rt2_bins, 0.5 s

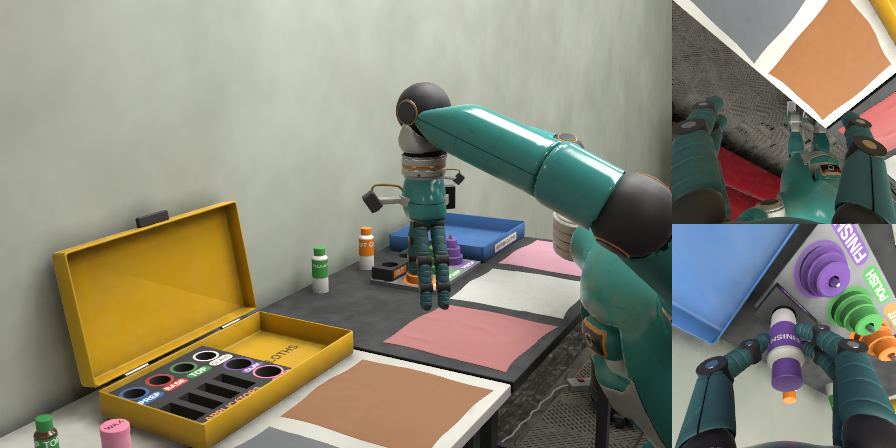R 331 -666 109, 17 1 -98, -12 99 -1, 27, tips 0 -23 145, 12 19 146, -12 23 147. L 502 208 247, 0 0 -100, 0 -100 0, 126, tips 0 75 145, 12 -74 147, -12 -74 147. Base. Camera 708 1255 597, -8 -97 -24, -100 9 -3

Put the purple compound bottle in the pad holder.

0 128 129 120 128 128 128 231 128 127 129 128 128 128 128 128 128 128 128 128 128 128 128 0 128 128 128 128 128 128 128 128 128 128 128 128
